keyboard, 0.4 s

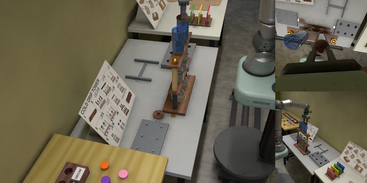R 160 729 1340, 0 100 0, 4 0 100, 34. Camera 1217, -6 67 74, 100 8 0

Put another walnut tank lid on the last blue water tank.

> a1 r6 s1
